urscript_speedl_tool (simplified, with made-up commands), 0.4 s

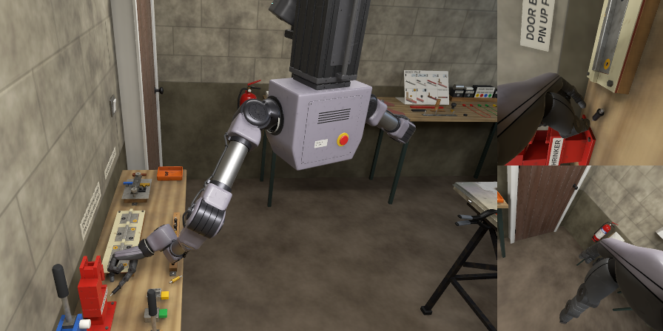R 387 676 1807, 0 100 0, -47 0 89, 96, tips 15 -12 123, 26 105 124, 5 106 125, -16 106 122, -40 102 103. L -399 997 1006, -30 76 -57, 95 17 -26, 11, tips 15 -28 124, 22 -64 126, 5 -43 74, -11 -40 66, -27 -38 59. Base. Camera 1892, 3 46 89, 100 -5 0

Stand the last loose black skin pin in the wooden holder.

right: speedl(in_tool([0.000, 0.000, 0.000, 0.00, 0.00, 0.00]), a=5)
right: rq_move(0)
right: set_thumb([0.000, 0.000, 0.000])
right: set_index([0.000, 0.000, 0.000])
right: set_middle([0.000, 0.000, 0.000])
right: set_ring([0.000, 0.000, 0.000])
right: set_little([0.000, 0.000, 0.000])
left: speedl(in_tool([0.044, 0.010, 0.057, 0.00, 0.00, 0.00]), a=5)
left: rq_move(227)
left: set_thumb([0.000, 0.000, 0.000])
left: set_index([0.000, 0.000, 0.000])
left: set_middle([0.000, 0.000, 0.000])
left: set_ring([0.000, 0.000, 0.000])
left: set_little([0.000, 0.000, 0.000])
set_base([0.000, 0.000, 0.000])
